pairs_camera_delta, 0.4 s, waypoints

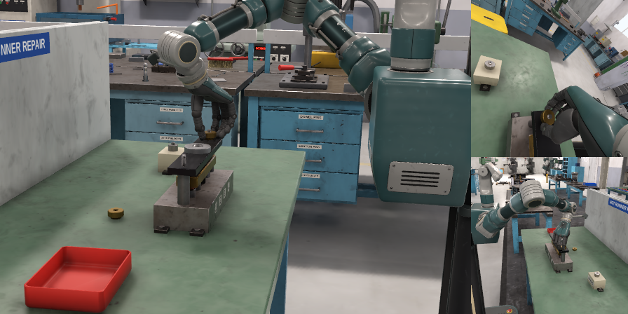R -62 -55 1500, -2 97 23, 68 -16 71, 22, tips 15 29 124, 21 67 126, 4 65 125, -13 62 122, -27 64 109. Base. Camera 450, 2 -97 -24

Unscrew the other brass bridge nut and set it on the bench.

position x=+1 y=+2 z=-1 rotation rx=+0.5 ry=-34.4 rz=-8.2 grip=-15 thumb thumb_x=+3 thumb_y=+29 thumb_z=-11 index index_x=-1 index_y=-19 index_z=-7 middle middle_x=+1 middle_y=-9 middle_z=-3 ring ring_x=+0 ring_y=-2 ring_z=+0 little little_x=+0 little_y=-2 little_z=+0 | base forward=+0 left=+0 turn_left=+0.0
